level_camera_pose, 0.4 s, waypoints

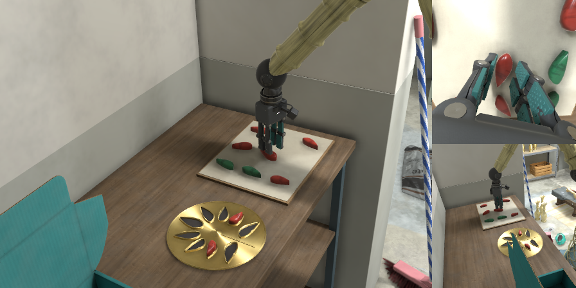R 121 832 1294, 0 100 0, -78 0 -62, 33. Camera 896, -3 54 84, 100 6 0
R530708574500600500422500438033

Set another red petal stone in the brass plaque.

R530715574500600500422500438045
